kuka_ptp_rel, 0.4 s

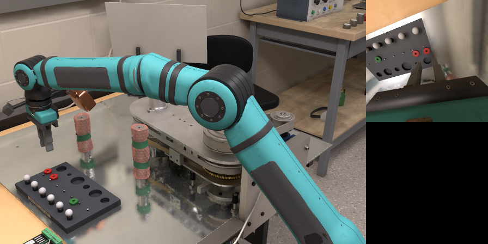R joints 42 36 63 0 82 112, 757 -625 112, -1 0 -100, 43 -90 -1, 28. Base. Camera 638 534 730, -22 -87 -45, -97 25 0

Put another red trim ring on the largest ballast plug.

PTP_REL {A1 -0.12, A2 0.42, A3 1.80, A4 0.00, A5 -2.23, A6 0.11}
